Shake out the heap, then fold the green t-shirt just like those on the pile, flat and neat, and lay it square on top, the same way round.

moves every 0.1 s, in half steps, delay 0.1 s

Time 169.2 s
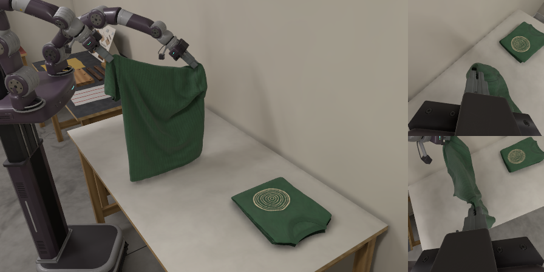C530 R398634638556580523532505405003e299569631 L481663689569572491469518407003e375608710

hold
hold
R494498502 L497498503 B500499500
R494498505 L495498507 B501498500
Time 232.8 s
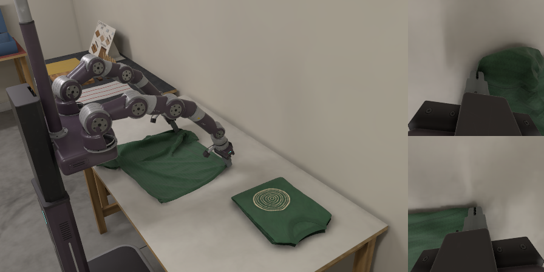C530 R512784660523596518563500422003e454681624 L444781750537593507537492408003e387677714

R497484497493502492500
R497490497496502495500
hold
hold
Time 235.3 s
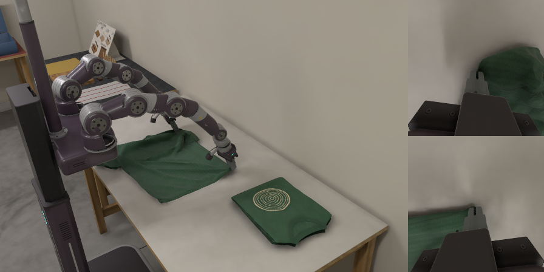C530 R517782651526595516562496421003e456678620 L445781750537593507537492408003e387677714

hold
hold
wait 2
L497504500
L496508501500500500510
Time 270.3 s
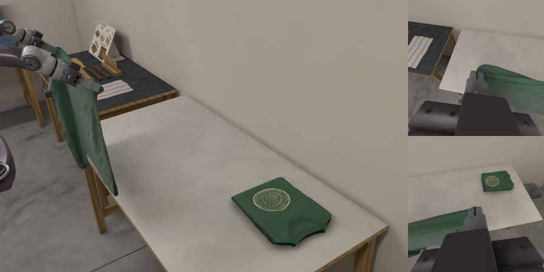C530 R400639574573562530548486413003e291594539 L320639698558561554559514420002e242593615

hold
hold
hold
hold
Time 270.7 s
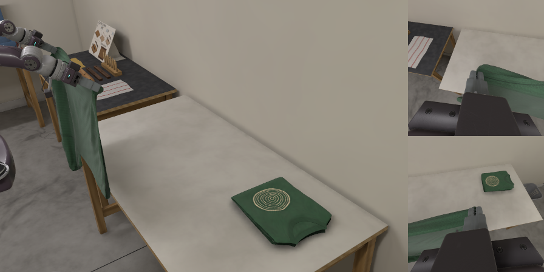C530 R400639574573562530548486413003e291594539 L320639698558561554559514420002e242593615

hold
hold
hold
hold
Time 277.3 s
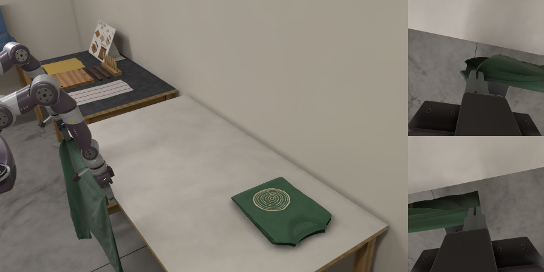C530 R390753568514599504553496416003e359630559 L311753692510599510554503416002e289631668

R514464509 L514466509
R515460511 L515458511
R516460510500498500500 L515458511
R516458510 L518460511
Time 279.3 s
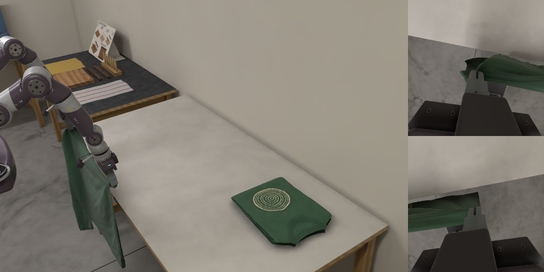C530 R396740572514599504554496416003e354623558 L316740696510599510554503416002e286624663

B510500500
B519500500
R504502502500500503500 B527500500
B535500500
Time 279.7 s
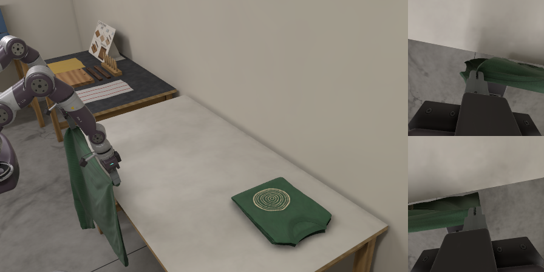C530 R401740576513599505554497416003e360623563 L322740699510599510554503416002e293624668

B543500500
B549500499
B554500499
B557500500
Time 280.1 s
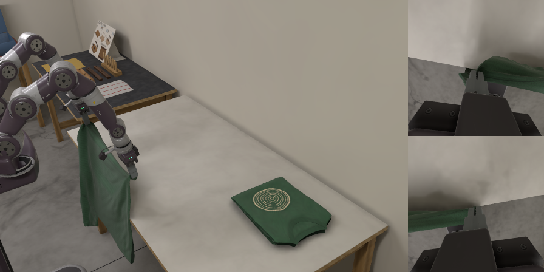C530 R419740587513599505554497416003e378623574 L340740711510599510554503416002e310624679

B560500500
B561500500
R497496497 B562500500
B560499500
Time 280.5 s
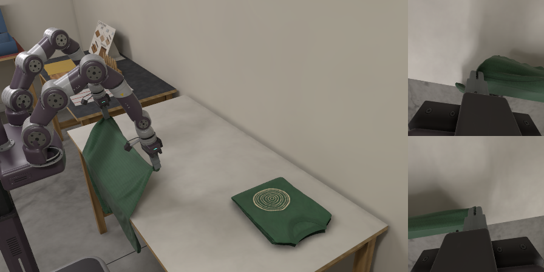C530 R442740602512599504554497416003e400623588 L363740725510599510554503416002e332624693

B558499499
B554500499
B549500500
B543500500
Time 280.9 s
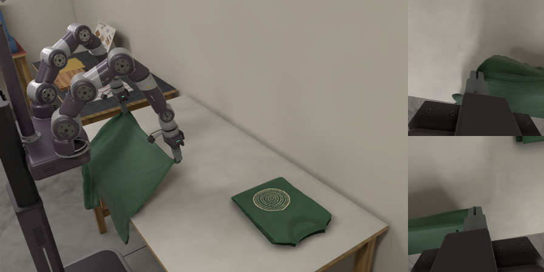C530 R462740614512599504554497416003e420623601 L383740738509599510554503416002e353623706

B536500500
B528500500
B520500500
B511500500
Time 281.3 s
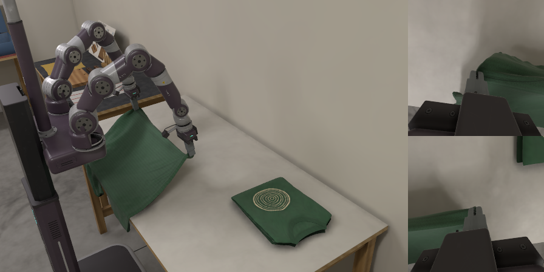C530 R473740621512599504554497416003e431623607 L394740745509599510554503416002e363623713

hold
hold
B500500500
hold
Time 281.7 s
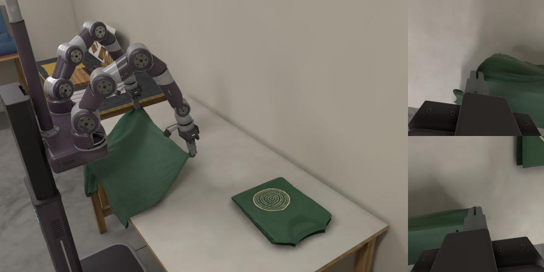C530 R473740621513599505554497416003e432623608 L394740745510599510554503416002e364623713

hold
hold
hold
hold
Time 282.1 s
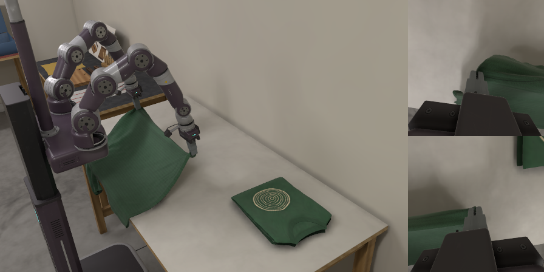C530 R473740622512599504554497416003e432623608 L395740746510599510554503416002e364624713

hold
hold
hold
hold
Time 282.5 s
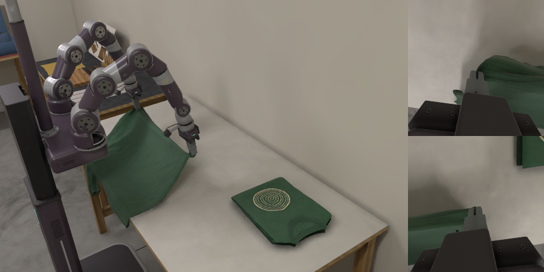C530 R473740622512599505554497416003e432623608 L394740745510599510554503416002e364624713

hold
hold
hold
hold
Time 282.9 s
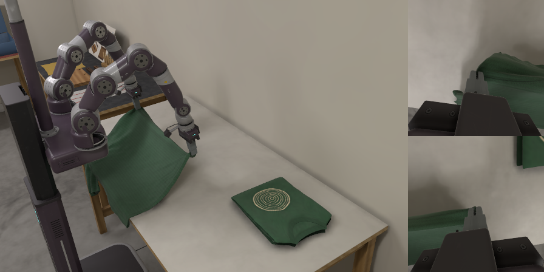C530 R473740622513599505554497416003e432623608 L394740745510599510554503416002e364624713

hold
hold
R516502510500500497500 L515502511502500499500
R533506522502500496500 L533506522505500496500
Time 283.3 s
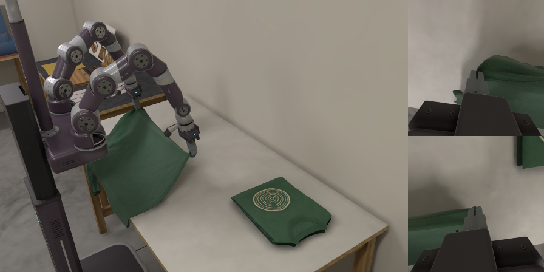C530 R475740622513599505554497416003e432624609 L396740746510599510554503416002e365624714

R541508528503500495500 L541508525505500496500
R542508527503500492500 L541508525503500495500
R539510524503500492500 L538508525505500493500
R537510524503500492500 L536508527505500493500
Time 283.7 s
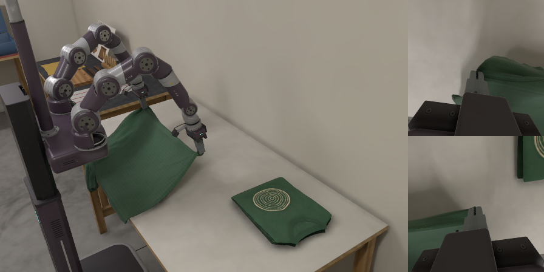C530 R485743629518598507553496416003e436629611 L406743753514598513554504416002e369629716

R537512524503500492500 L538508525505500493500
R539514524505500493500 L538510525505500493500
R539518524505500493500 L537512524506500495500
R537518524503500492500 L537512524506500495500
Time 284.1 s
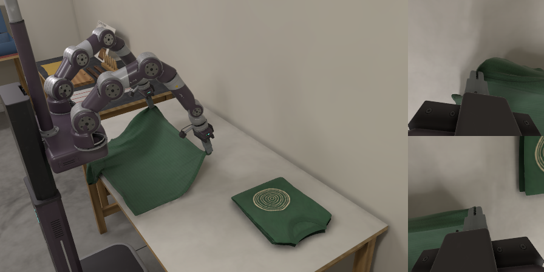C530 R493747634522597509553496415003e440635614 L414745758517597516554504416002e372635718

R535518522503500492500 L538512525506500492500
R535518522503500492500 L535512525506500492500
R535520522503500492500 L535512525505500493500
R535520522503500492500 L537512524505500493500
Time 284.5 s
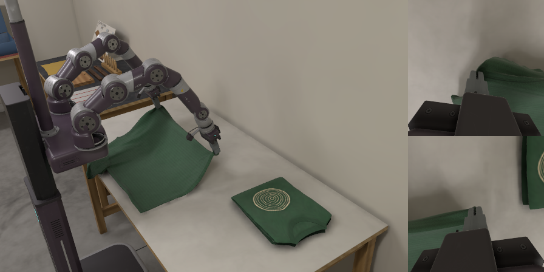C530 R501751639527596511553495415003e443643616 L422748763522596519554505416002e376642720

R534524521506500492500 L535512522506500492500
R531526521506500492500 L531514521506500492500
R523532514503500492500 L523522517506500492500
R515538508503500492500 L514528509506500492500
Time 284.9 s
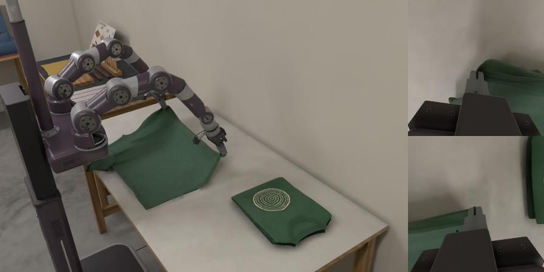C530 R508758644532594514553495415003e446652618 L429752768527594523554505416002e378649721

R505538503 L501536502506500492500
R497534500 L490540495
R493530498 L481540490503498497500
R492526497 L478538487503498497500
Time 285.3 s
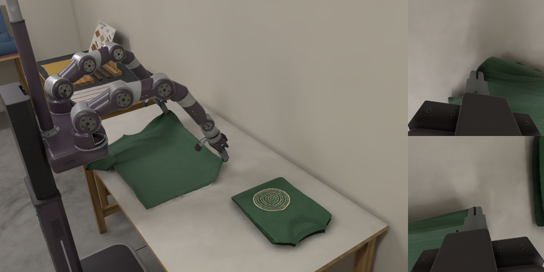C530 R508767645534593515553495415003e447659619 L428763767530592526555506417002e379654722

R495514497 L485522492
hold
hold
hold
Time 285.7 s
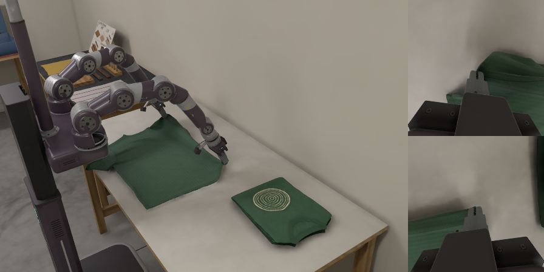C530 R508768644534593515553495415003e447660619 L427764767531591527555506417002e379656722

L496498498
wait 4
R497498497
hold
R499502498 L495504497
R499510498 L492514494498502501500
R499516498 L489524494497502503500
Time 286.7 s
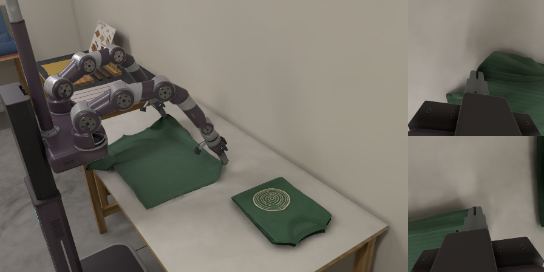C530 R508769644534593515553495415003e448661619 L426765766530591526555506417002e379657723

R499518498500498503500 L486526493497500503500
R500518500 L486526493497500503500
R500516500498500501500 L486526491497500503500
R499518498498500501500 L486526491497500503500
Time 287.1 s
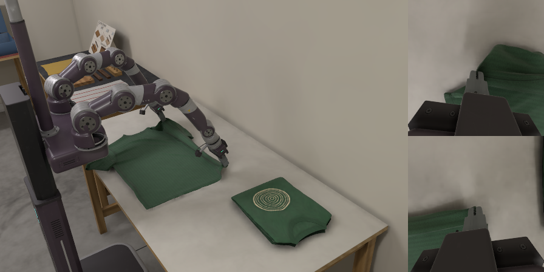C530 R508773644532593515554495416003e448666619 L424772765528593524554505416002e379662723

R499518498 L486526493498500504500
R499514498 L488522495498500504500
R499506498500500500500
hold
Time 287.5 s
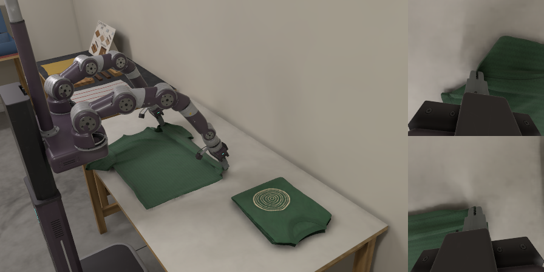C530 R508777645532594515554495416003e449669619 L422777764526594522554505416002e379665724

hold
hold
hold
R505500503 L508500506502500499500
R512502508502500499500 L518502511502500496500
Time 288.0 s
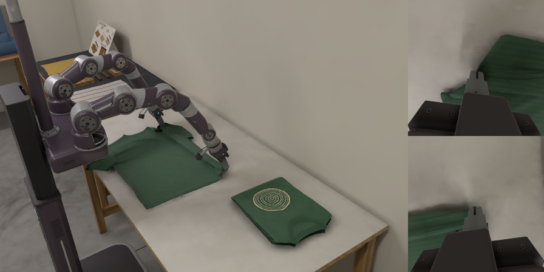C530 R508777645532594515554495416003e449670620 L423777764526594522554505416002e380665724

R516504510502500496500 L520504514
R516504510 L522500516503500497500
R514504509502502496500 L522500513503500497500
R514504509 L520502511503500497500
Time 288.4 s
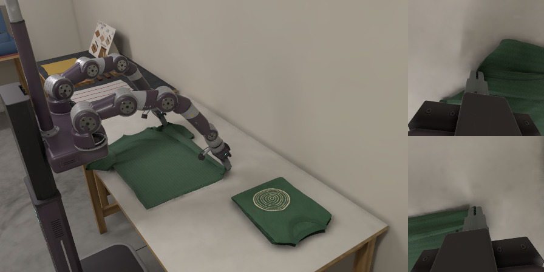C530 R513779647534593516553495415003e449674620 L428778767528593524554505416002e381669724

R516502510502500496500 L520502514505500496500
R515502508 L522502516
R515504508502500496500 L520500514502500496500
R515502508 L519500513502498496500
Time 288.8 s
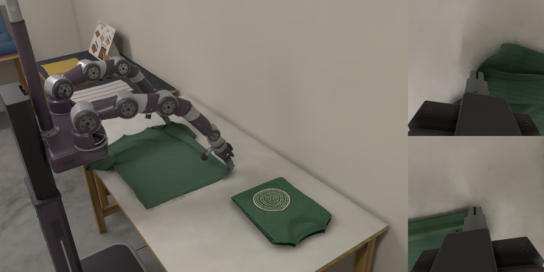C530 R516780649535592516553495415003e449678621 L433779770530592525554506416002e382674724

R507500505 L511500509
L501498502502500499500
R499498498
hold
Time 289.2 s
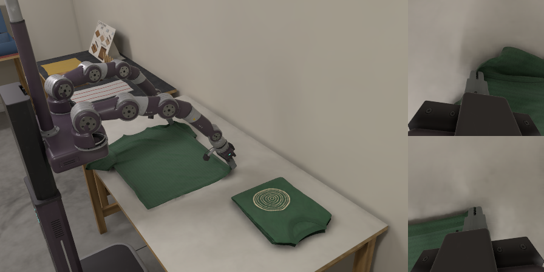C530 R517780650536592517553494415003e449680621 L435779772531591526555505417002e382675724

hold
hold
hold
R497502497 L497506497
R496508495 L495514494
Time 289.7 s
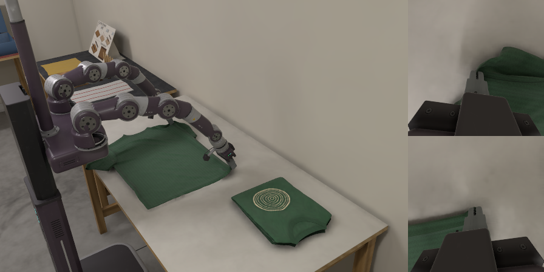C530 R517781650536592517553494415003e449681621 L435780771531591526555505417002e382676724

R496510495 L495516491
R495510497502500499512 L495514491500500500513
R495506497 L495508494
R497500497500500500500 L497502497
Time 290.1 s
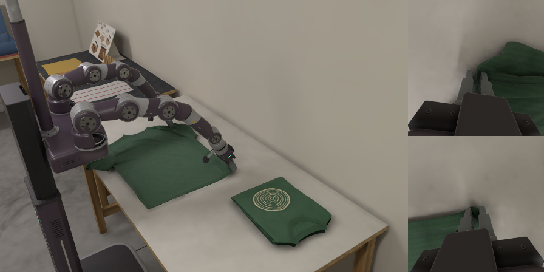C530 R517783650537591517553495415015e449682620 L434783770531591526555505417015e382678724

hold
R496498498500500500515 L497498500500500500515
hold
hold
